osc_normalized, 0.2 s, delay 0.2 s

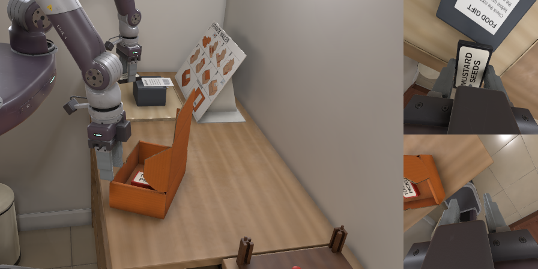R 391 -252 214, 9 -1 -100, -16 -99 0, 44. L 284 473 125, -1 3 -100, 64 -77 -3, 51. Base. Camera 574 -1072 788, 0 87 -49, 99 5 11

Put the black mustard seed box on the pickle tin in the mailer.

[0.000, 0.000, 0.000, 0.000, 0.000, 0.000, 0.06, 0.113, -0.347, -0.002, 0.002, -0.002, -0.155, 0.00, 0.000, 0.000, 0.000]
